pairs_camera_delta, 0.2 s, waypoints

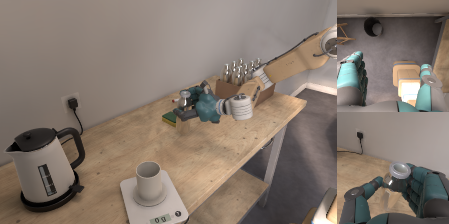R 64 -25 1004, -73 -3 68, 57 -57 59, 52, tips 0 -40 179, 43 38 183, 14 38 183, -14 38 183, -43 38 183. L 463 493 255, 2 88 48, -70 -33 63, 156, tips 0 97 180, 43 -93 183, 14 -93 183, -14 -93 183, -43 -93 183. Camera 1513, -2 -88 -48

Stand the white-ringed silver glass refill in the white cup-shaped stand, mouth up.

R: position x=-3 y=-17 z=-17 rotation rx=+0.0 ry=+0.0 rz=+0.0 grip=-15 thumb thumb_x=+0 thumb_y=+11 thumb_z=-2 index index_x=+0 index_y=-6 index_z=-1 middle middle_x=+0 middle_y=-7 middle_z=-1 ring ring_x=+0 ring_y=-6 ring_z=-1 little little_x=+0 little_y=-6 little_z=-1 | L: position x=+1 y=+0 z=+0 rotation rx=+0.0 ry=-0.1 rz=+0.1
